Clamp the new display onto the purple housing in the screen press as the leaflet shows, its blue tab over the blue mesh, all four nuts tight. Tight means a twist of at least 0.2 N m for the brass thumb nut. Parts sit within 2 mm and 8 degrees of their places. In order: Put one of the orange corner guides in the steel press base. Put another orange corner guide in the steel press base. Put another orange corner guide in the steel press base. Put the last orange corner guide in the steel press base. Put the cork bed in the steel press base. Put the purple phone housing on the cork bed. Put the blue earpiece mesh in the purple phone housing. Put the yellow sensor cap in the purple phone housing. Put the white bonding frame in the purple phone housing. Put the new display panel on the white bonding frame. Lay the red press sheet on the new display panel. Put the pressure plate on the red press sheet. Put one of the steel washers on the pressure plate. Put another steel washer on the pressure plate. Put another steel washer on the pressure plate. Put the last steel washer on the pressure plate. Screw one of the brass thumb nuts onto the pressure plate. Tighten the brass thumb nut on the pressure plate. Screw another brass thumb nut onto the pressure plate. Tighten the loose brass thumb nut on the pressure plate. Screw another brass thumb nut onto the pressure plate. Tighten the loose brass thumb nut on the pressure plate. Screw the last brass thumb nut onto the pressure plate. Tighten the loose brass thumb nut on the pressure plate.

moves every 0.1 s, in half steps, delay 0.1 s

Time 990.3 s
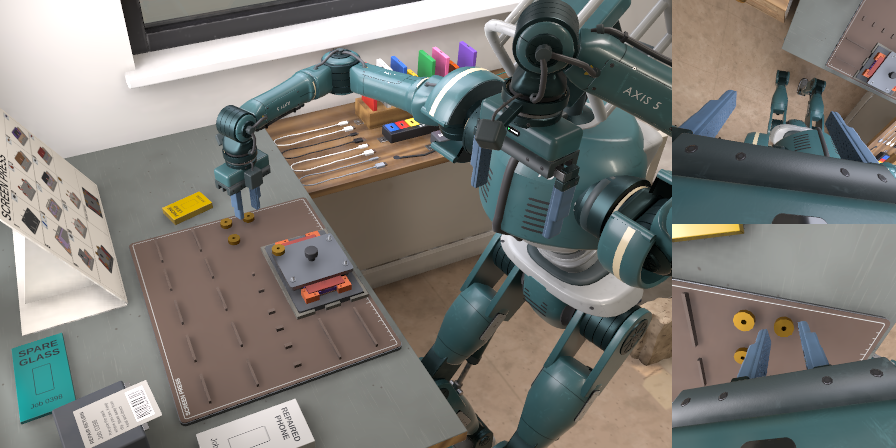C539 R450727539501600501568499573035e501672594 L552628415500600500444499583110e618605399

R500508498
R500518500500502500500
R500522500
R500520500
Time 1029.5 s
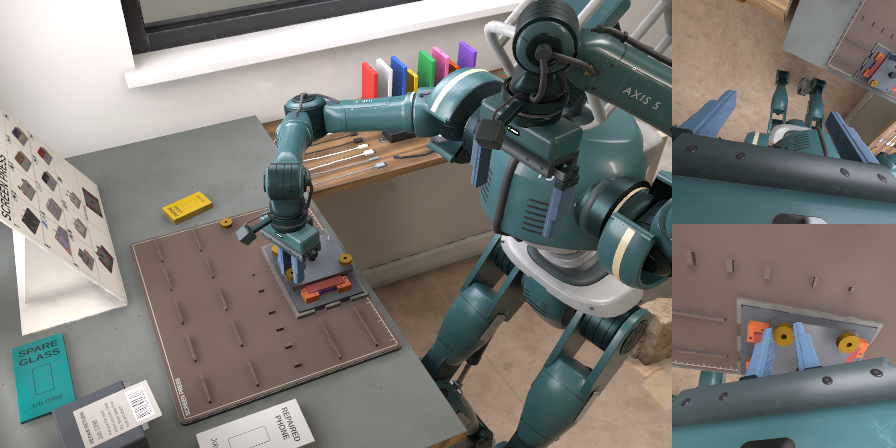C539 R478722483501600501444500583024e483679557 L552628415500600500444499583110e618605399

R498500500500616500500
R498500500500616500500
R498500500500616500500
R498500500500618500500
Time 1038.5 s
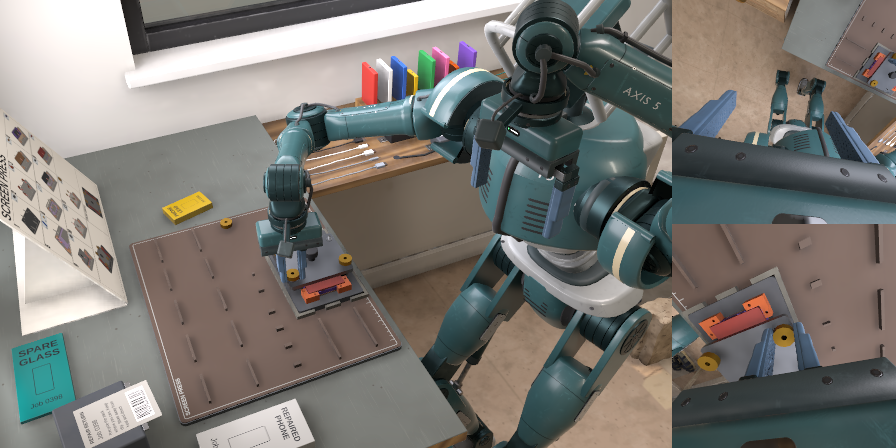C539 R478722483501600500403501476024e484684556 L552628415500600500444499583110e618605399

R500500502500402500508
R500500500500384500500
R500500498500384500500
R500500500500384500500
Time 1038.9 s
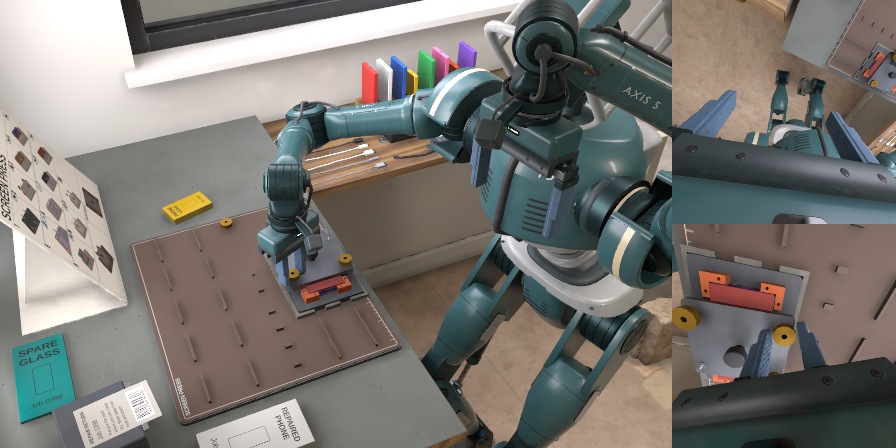C539 R478722483501600500450501413032e484683557 L552628415500600500444499583110e618605399

R500500500500384500500
R500500500500384500500
R500500500500384500500
R500500500500384500500e498486504
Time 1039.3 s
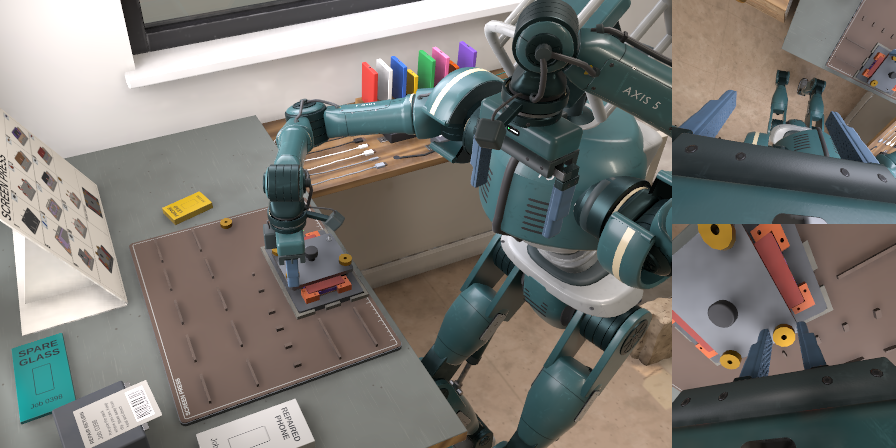C539 R478722483501600501535500406032e483682557 L552628415500600500444499583110e618605399

R500500500500384500500
R500500500500382500500
R500500500498384500500
R500500500500384500500
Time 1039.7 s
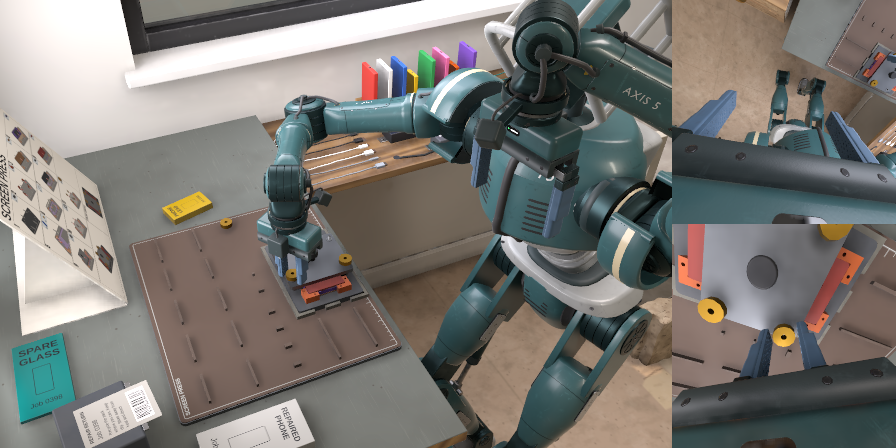C539 R478722483501600500594500467032e483680557 L552628415500600500444499583110e618606399

R500500500500382500500
R500500500500382500500
R500500500500384500500
R500500500500384500500
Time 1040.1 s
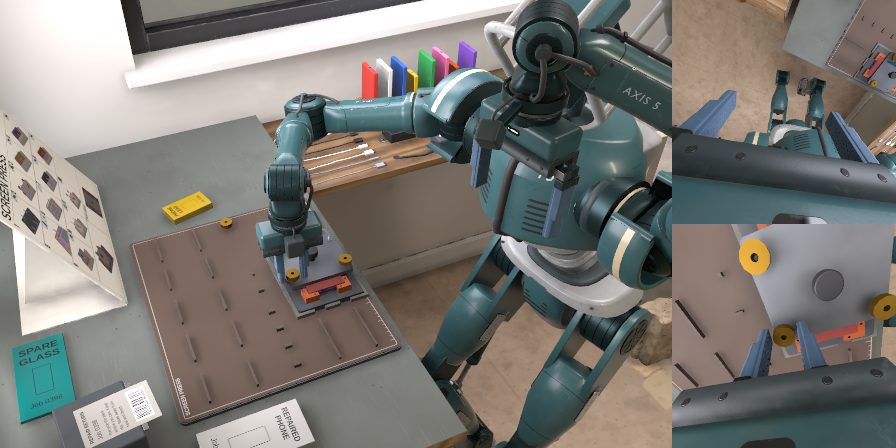C539 R478722483500600500585499552032e483679557 L552628415500600500444500583110e618606399

R500500500500384500500
R500498500500384500500
R500498500500384500500
R500500500500384500500
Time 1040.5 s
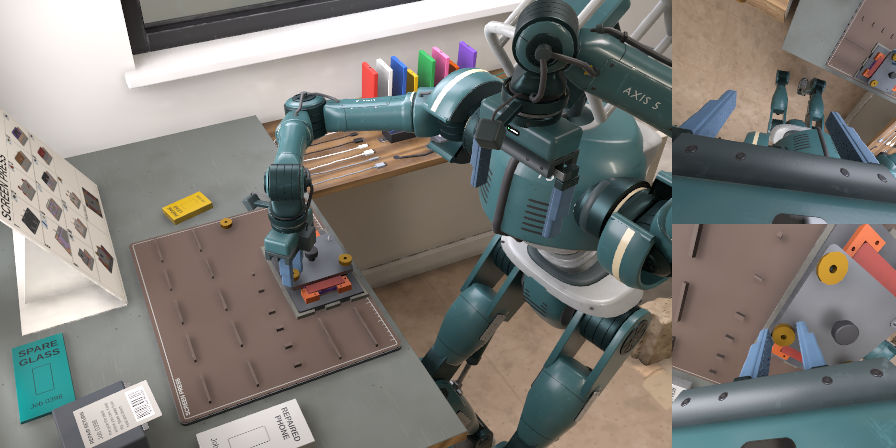C539 R478722483500600500514500599032e483678558 L552628415500600500444499583110e618606399

R500502500500384500500
R500500500500384500500
R500500500500384500500
R500500500500382500500e498488498
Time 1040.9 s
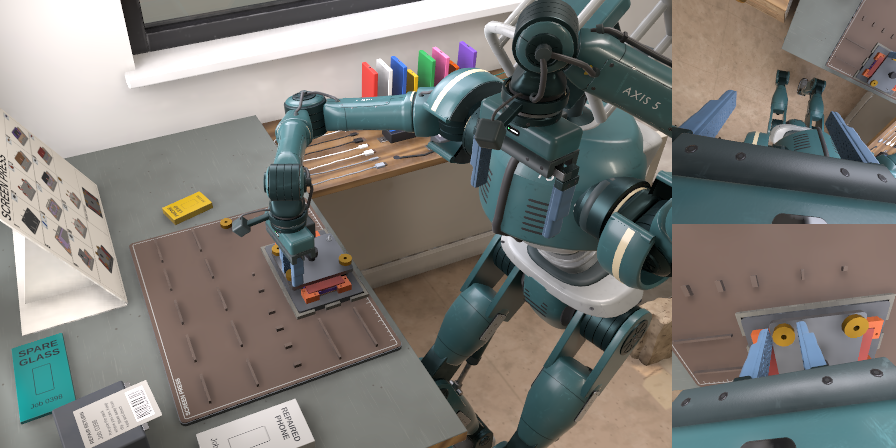C539 R478722483501600500433501574032e483678558 L552628415500600500444499583110e618606399

R500500500502392500500
R500500500500434500500
R500500500500476500500
hold
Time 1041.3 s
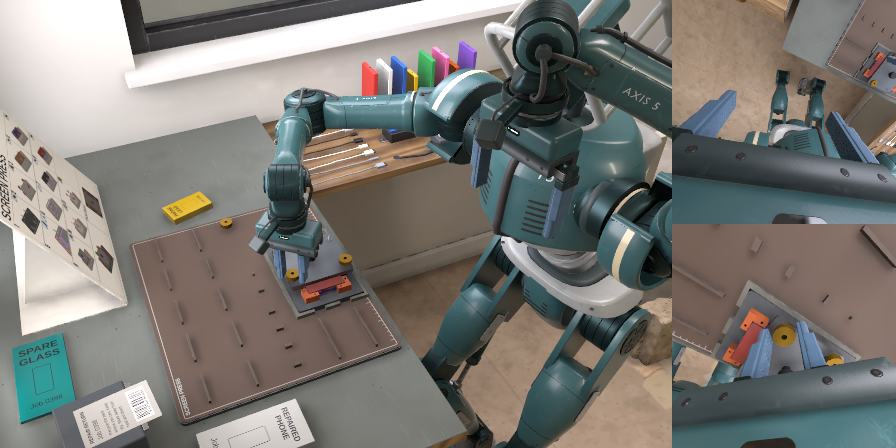C539 R478722483501600500405501530032e483676558 L552628415500600500444500583110e618606399

hold
R500500500500550500489
R500500500500598500500
R500500500500614500500
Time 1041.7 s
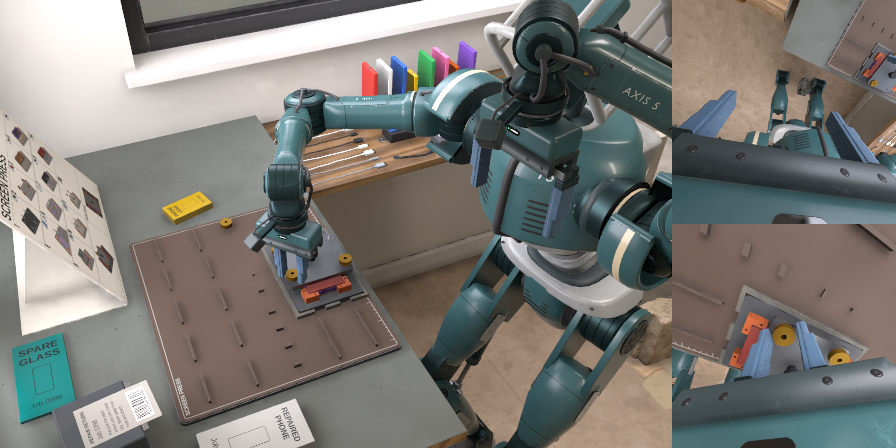C539 R478722483501600500422500562025e483677558 L552628415500600500444500583110e618606399

R500500500500616500500
R500500500500616500500
R500500500500616500500
R500500500500618500500
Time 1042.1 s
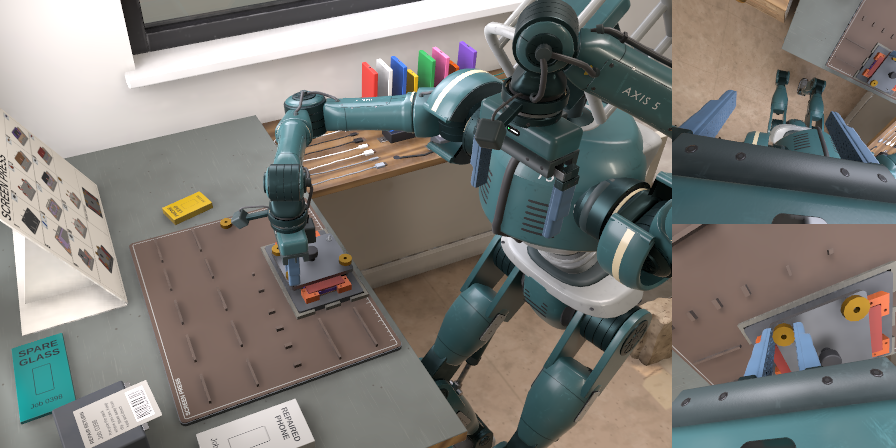C539 R478722483501600500498500600025e483678558 L552628415500600500444499583110e618606399

R500500500500618500500
R500500500500616500500
R500500500500616500500
R500500500500616500500
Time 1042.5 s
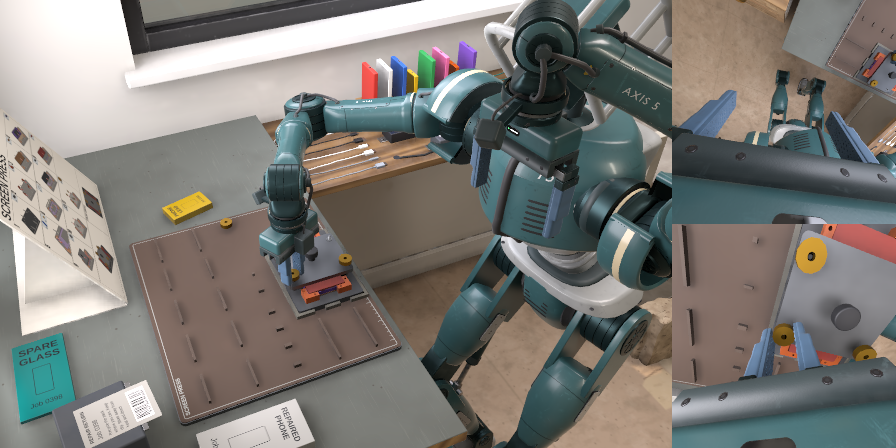C539 R478722483501600500576499565025e483679557 L552628415500600500444499583110e618606399

R500500500500616500500
R500500500500616500500e500498498
R500500500500616500500
R500500500500618500500
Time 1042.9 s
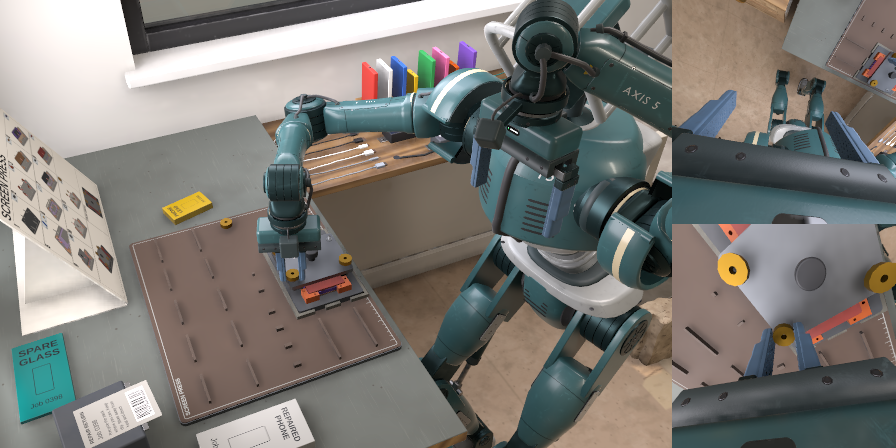C539 R478722483501600500599499483025e483679557 L552627415500600500444499583110e618605399

R500500500502616500500
R500500500502616500500
R500500500500616500500
R500500500500618500500
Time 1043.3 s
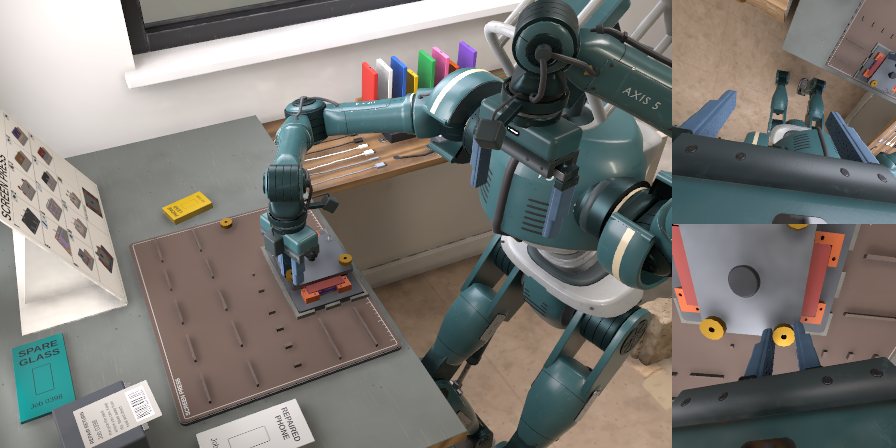C539 R478722483501600501550500413025e483681557 L552628415500600500444499583110e618606399

R500500500500616500500
R500500500500616500500
R500500500500618500500
R500500500500618500500
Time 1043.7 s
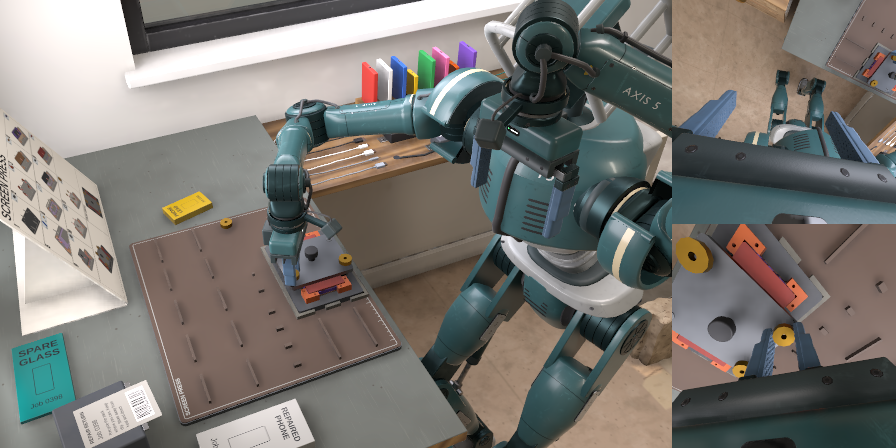C539 R478722483501600500465501406024e484683557 L552628415500600500444499583110e618606399

R500500500502616500500
R500500500502616500500e500502500
R500500500500608500500
R500500500500568500500
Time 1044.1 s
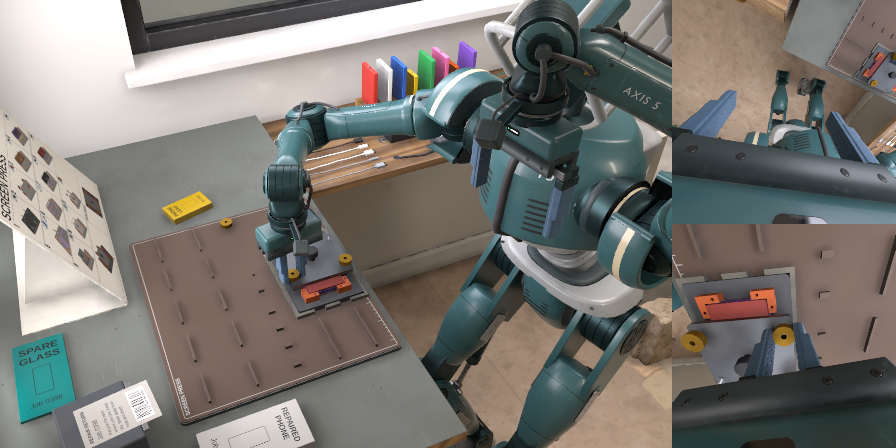C539 R478722483501600500406501465024e484684556 L552628415500600500444499583110e618606399

R500500500500524500500
hold
hold
R500500500500452500510
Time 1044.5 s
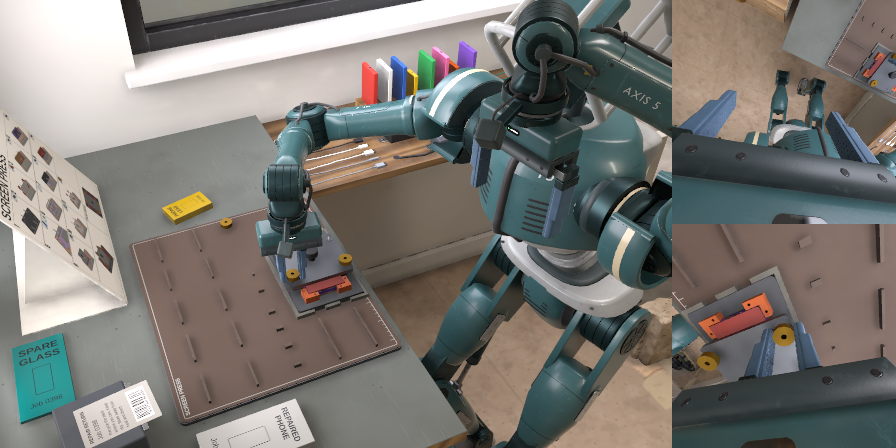C539 R478722483501600500403501475024e484684556 L552628415500600500444499583110e618606399

R500500500500402502508
R500500500500384502500
R500500500500384500500
R500500500500384498500
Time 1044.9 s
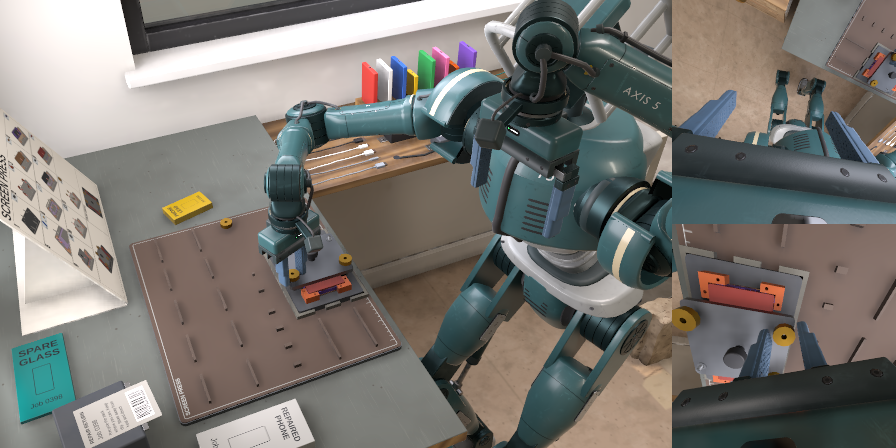C539 R478722483500600500450501414032e484683557 L552628415500600500444499583110e618606399

R500500500500382500500
R500500500500382500500
R500500500500384500500
R500500500500384500500
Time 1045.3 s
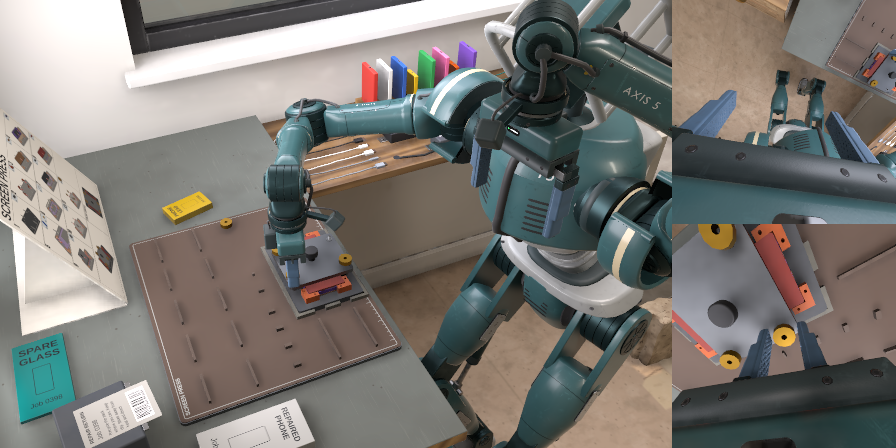C539 R478722483501600501535500406032e483681557 L552628415500600500444499583110e618606399

R500500500500384500500
R500500500500384500500
R500500500500384500500
R500500500500384500500e498486502
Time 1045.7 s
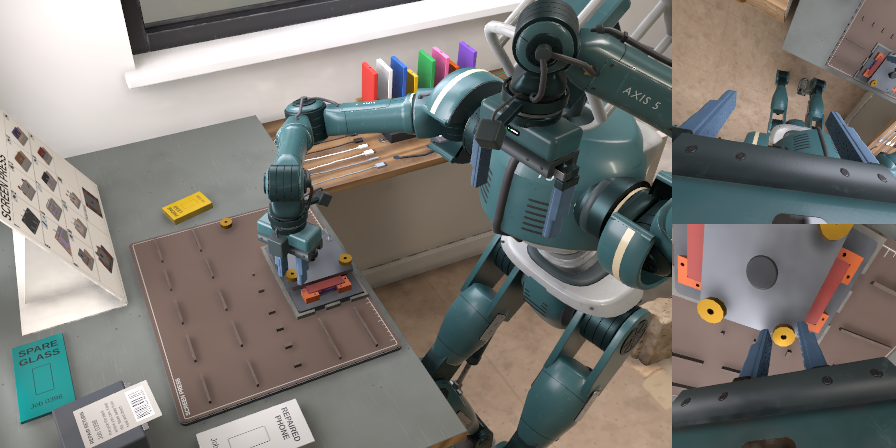C539 R478722483501600501594500467032e483680557 L552628415500600500444499583110e618606399

R500500500500384498500
R500500500500384498500
R500500500498384500500
R500500500498382500500
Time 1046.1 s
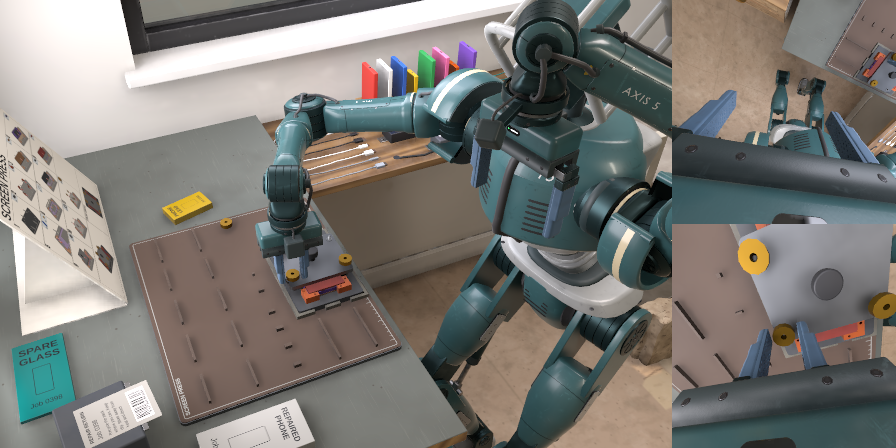C539 R478722483501600500585499552032e483679557 L552628415500600500444499583110e618606399

R500500500500384500500
R500500500500384500500
R500500500500384500500
R500500500500384500500
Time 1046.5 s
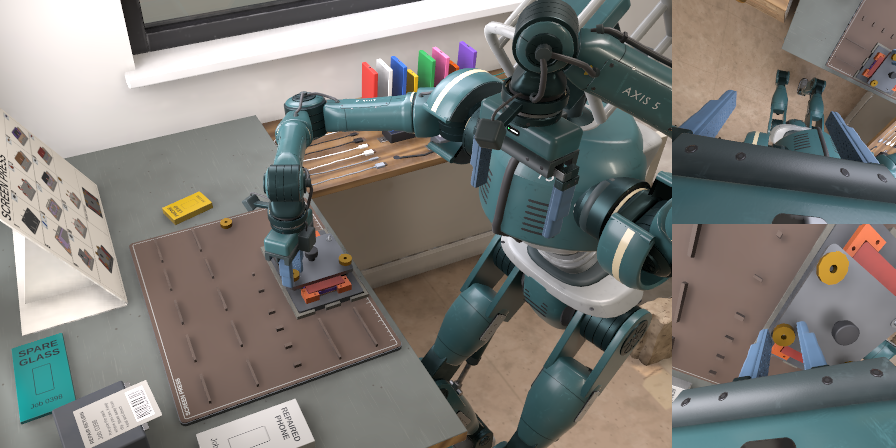C539 R478722483501600500514499599032e483678558 L552628415500600500444499583110e618606399

R500500498500384500500
R500500500500384500500
R500500500500382500500
R500500500500382500500
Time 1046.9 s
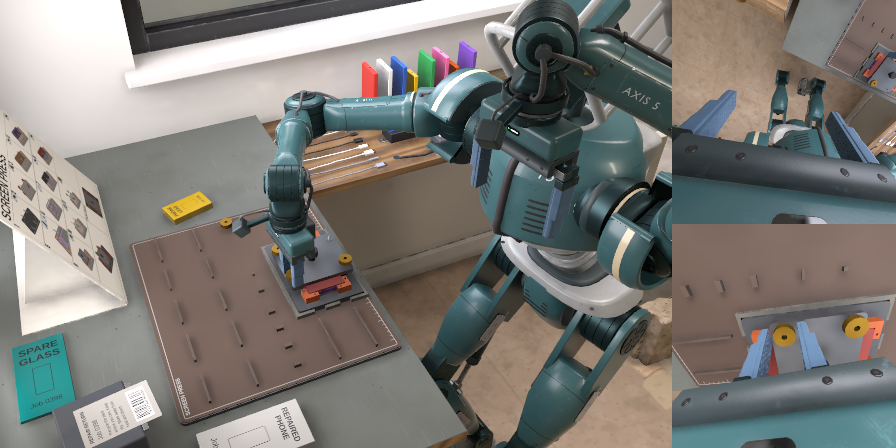C539 R478722483501600500433500574032e483677558 L552628415500600500444500583110e618606399

R500500500500392500500e500492502
R500500500500434500500
R500500500500476500500
hold
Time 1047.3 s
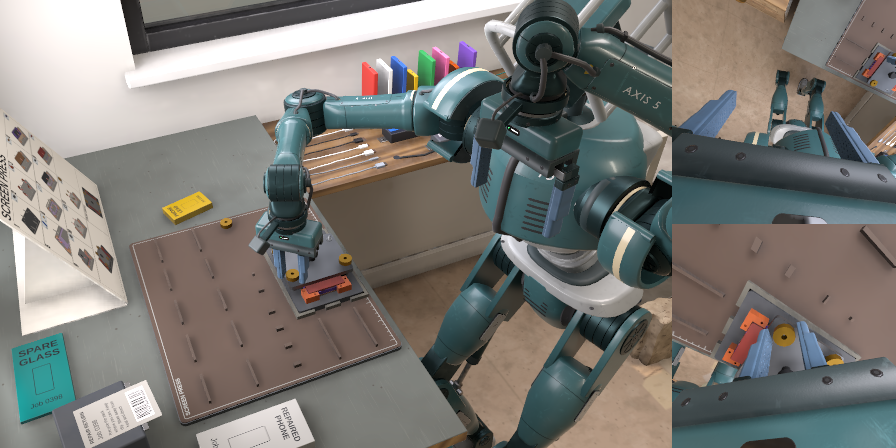C539 R478722483501600500405501530032e483676558 L552628415500600500444499583110e618605399

hold
R500500500500550500488
R500500500500598500500
R500500500500614500500
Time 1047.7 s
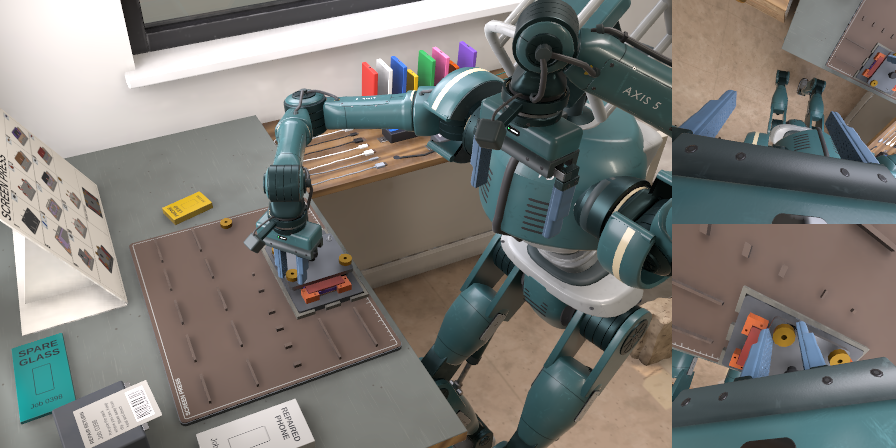C539 R478722483501600500422500562025e483677558 L552628415500600500444499583110e618605399

R500500500500616500500
R500500500500618500500
R500500500500618500500
R500500500502616500500
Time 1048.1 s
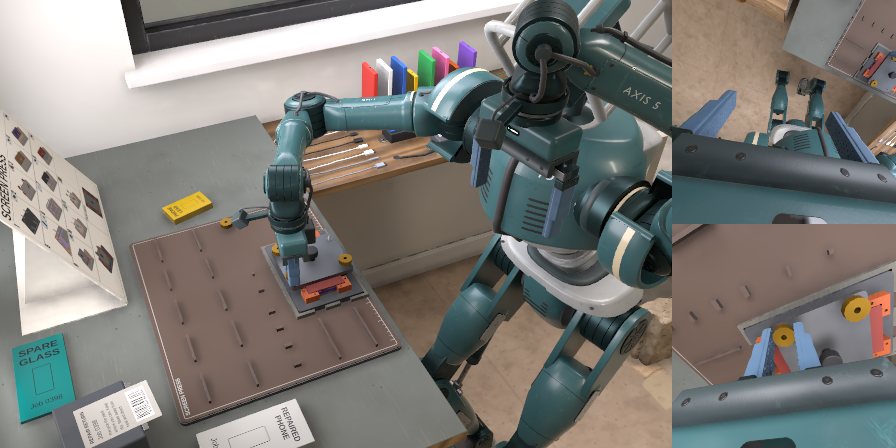C539 R478722483501600500498500600025e483678558 L552628415500600500444499583110e618605399

R500500500502616500500e498496496
R500500500500616500500
R500500500500616500500
R500500500500618500500
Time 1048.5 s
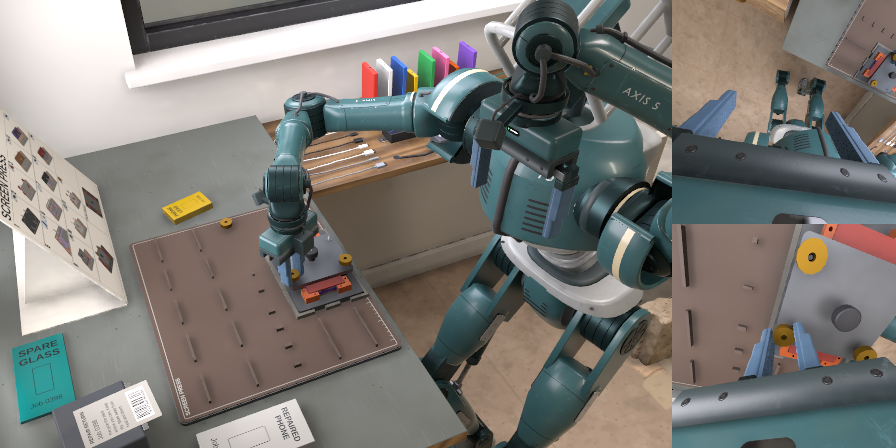C539 R478722483501600501576499565025e483678557 L552628415500600500444500583110e618606399

R500500500500616500500
R500500500500616502500
R500500500500616502500
R500500500500616500500
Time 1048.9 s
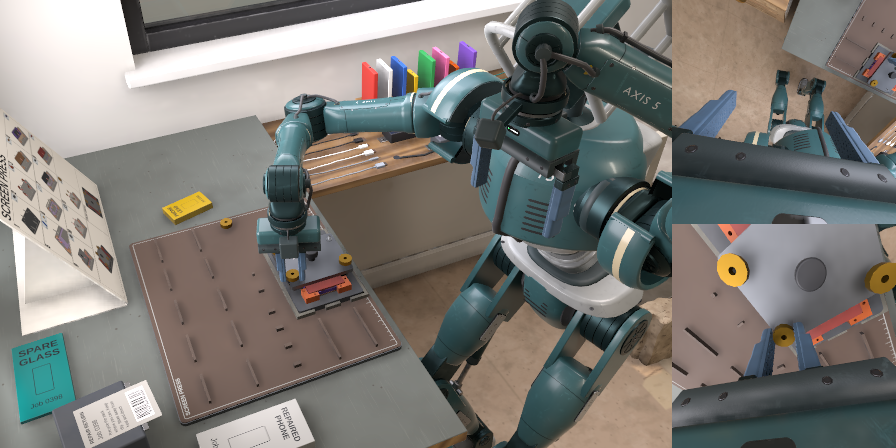C539 R478723483501600500599499484025e483680557 L552628415500600500444500583110e618606399

R500500500500618500500
R500500500500618500500
R500500500500616500500
R500500500500616500500
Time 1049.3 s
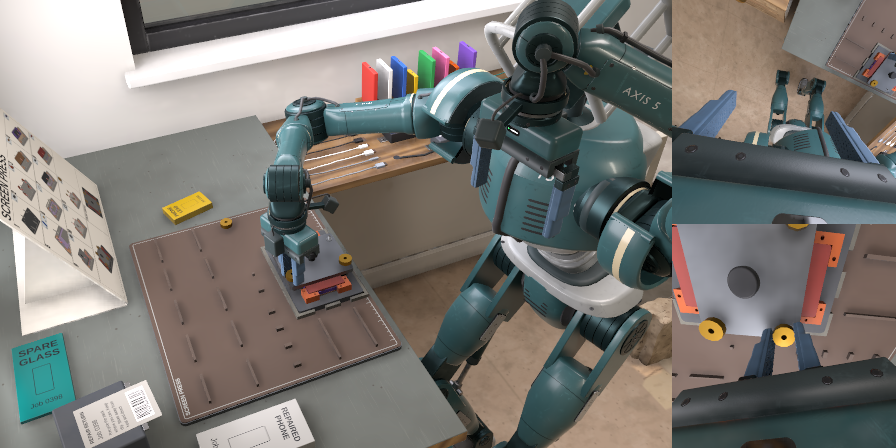C539 R478723483501600500550500413025e483681557 L552628415500600500444500583110e618606399

R500500500500616500500
R500500500500616500500
R500500500500616500500e500500498
R500500500500618500500
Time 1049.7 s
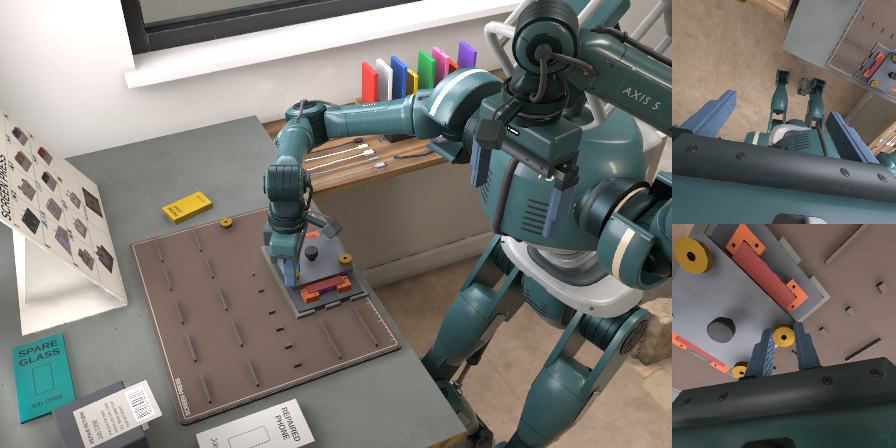C539 R478723483501600500465500406025e484682557 L552628415500600500444499583110e618606399

R500500500500618500500
R500500500502618500500
R500500500502608500500
R500500500500566500500
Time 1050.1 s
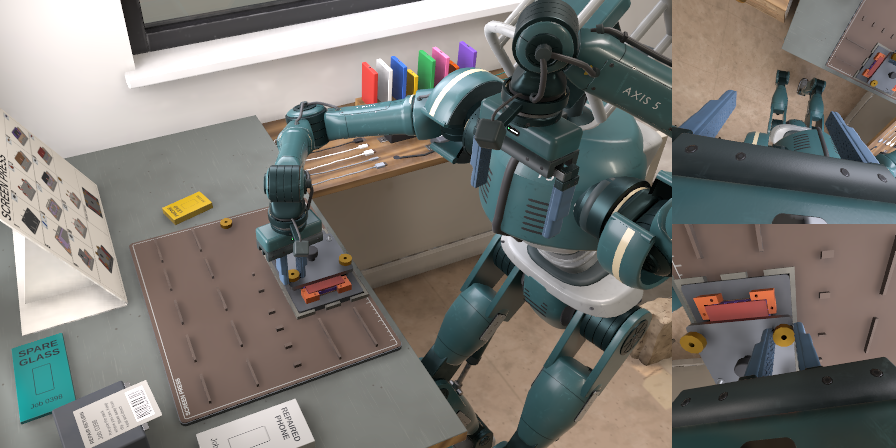C539 R478723483500600501406501465025e484684556 L552628415500600500444499583110e618606399

R500500500500524500500
hold
hold
hold
R500500500500450500510
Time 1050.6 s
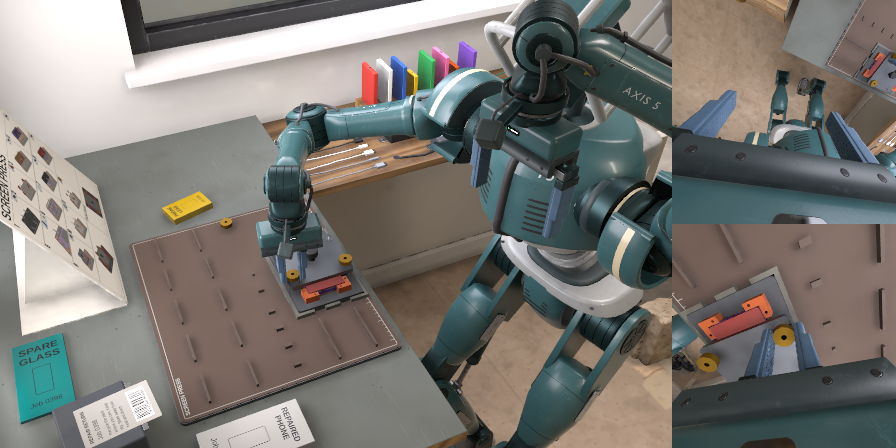C539 R478723483501600501403501476025e484684556 L552628415500600500444499583110e618606399

R500500500498402500508
R500500500498386500500
R500500500500384500500
R500498500500384500500
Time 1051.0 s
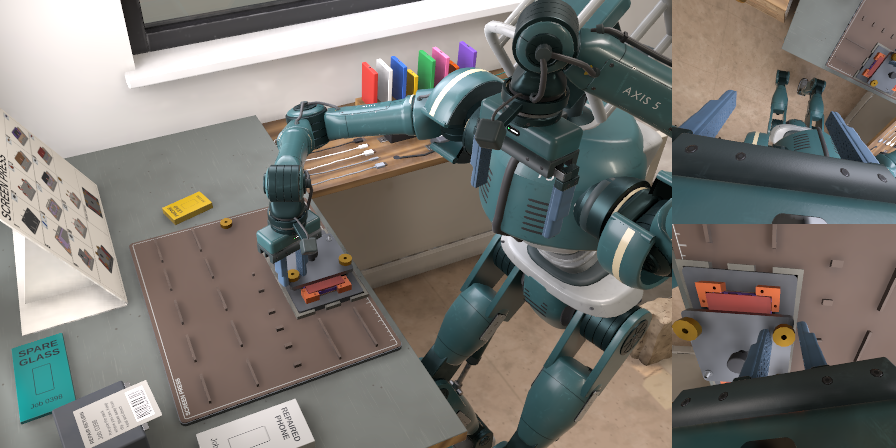C539 R478723483501600500440501420033e484683557 L552628415500600500444499583110e618606399

R500498500500384500500
R500500500500384500500
R500502500500382500500
R500500500500384500500
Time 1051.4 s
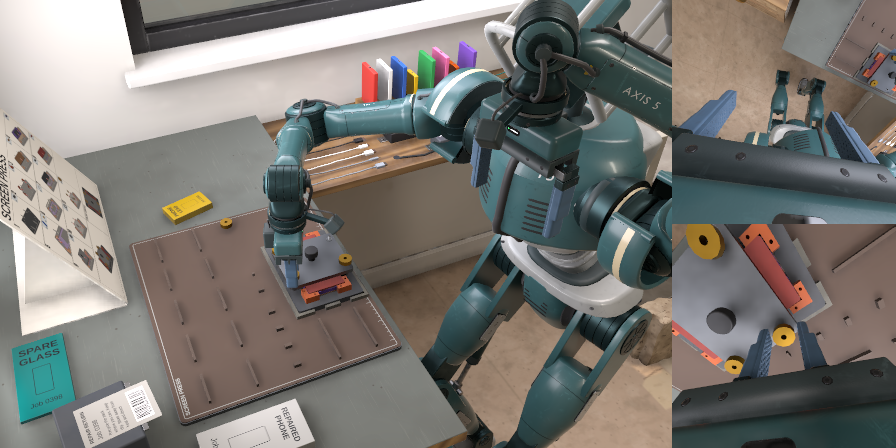C539 R478723483501600500524500403033e483682557 L552628415500600500444499583110e618606399

R500500500500384500500e498486502
R500500500500384500500
R500500500500384500500
R500500500500384500500
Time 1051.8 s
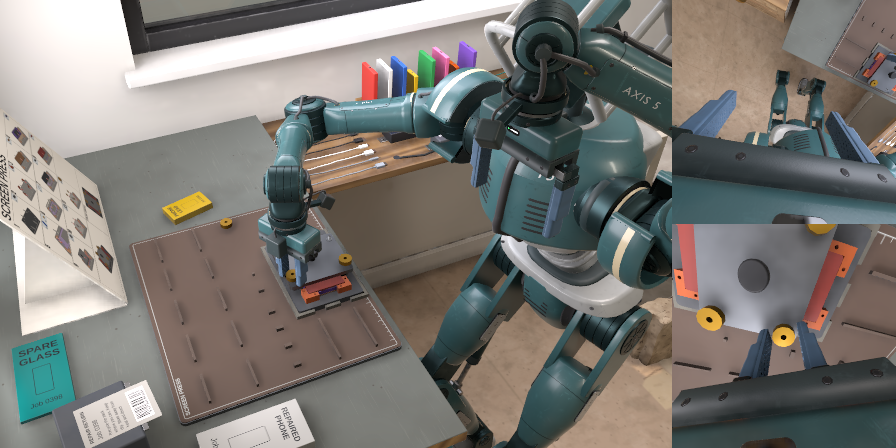C539 R478723483501600501590500457033e483680557 L552628415500600500444500583110e618605399

R500500500500384500500
R500500500500384498500
R500500500500384498500
R500500500500382500500
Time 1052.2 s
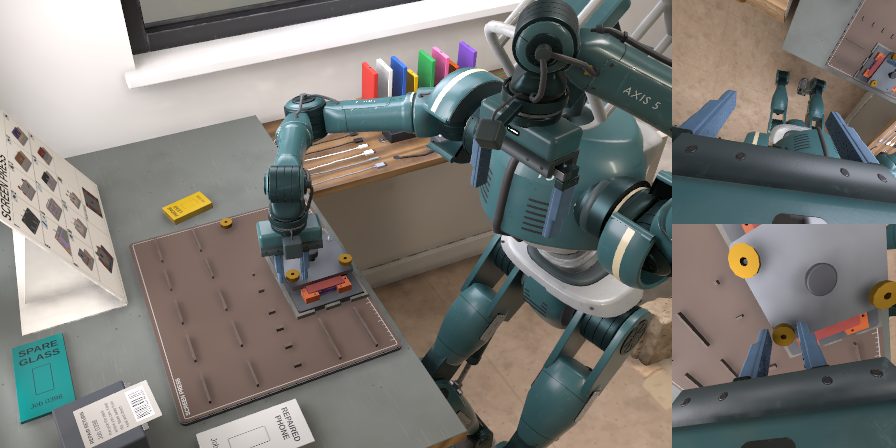C539 R478723483501600501591499542033e483679557 L552628415500600500444499583110e618605399

R500500500500382500500
R500500500500384500500
R500500500500384500500
R500500500500384500500
